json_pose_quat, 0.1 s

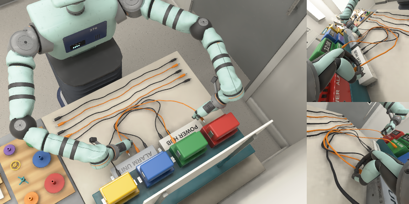R 542 -52 15, -10 14 -98, 7 99 14, 0, tips 15 32 90, 16 44 92, 6 38 53. L 595 261 116, -10 -2 -100, -15 99 0, 0, tips 15 -33 90, 16 -44 92, 6 -38 53. Base. Camera 865 -222 1290, -32 27 -91, 51 86 8
{"right": {"position": [0.542, -0.052, 0.015], "rotation": [0.054, -0.029, -0.996, -0.071], "gripper": 0.000, "thumb": [0.015, 0.032, 0.090], "index": [0.016, 0.044, 0.092], "middle": [0.006, 0.038, 0.053]}, "left": {"position": [0.595, 0.261, 0.116], "rotation": [0.049, 0.073, -0.996, 0.004], "gripper": 0.000, "thumb": [0.015, -0.033, 0.090], "index": [0.016, -0.044, 0.092], "middle": [0.006, -0.038, 0.053]}, "base": [0.000, 0.000, 0.000]}

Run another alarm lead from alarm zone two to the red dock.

{"right": {"position": [0.549, -0.052, 0.016], "rotation": [0.055, -0.026, -0.996, -0.071], "thumb": [0.019, 0.053, 0.076], "index": [0.021, 0.024, 0.075], "middle": [0.005, 0.038, 0.053]}, "left": {"position": [0.603, 0.261, 0.116], "rotation": [0.050, 0.070, -0.996, 0.004], "thumb": [0.018, -0.053, 0.075], "index": [0.021, -0.024, 0.075]}}
